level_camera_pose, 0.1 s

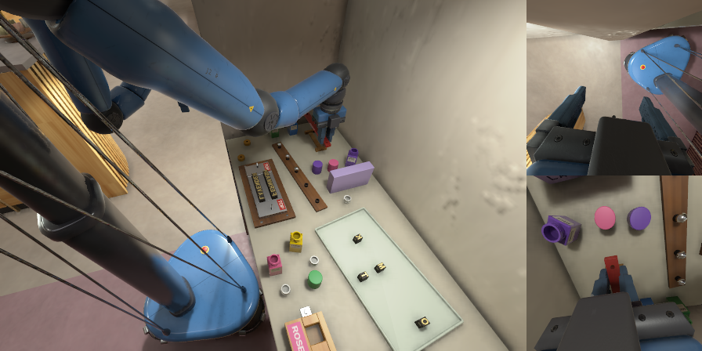R 187 553 651, 1 100 0, -97 1 -26, 20. L -324 486 829, 1 100 1, 1 1 -100, 94. Base. Camera 629, -4 75 66, 100 6 0
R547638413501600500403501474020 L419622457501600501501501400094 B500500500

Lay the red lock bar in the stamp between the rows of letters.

R542633406500600500403500474000
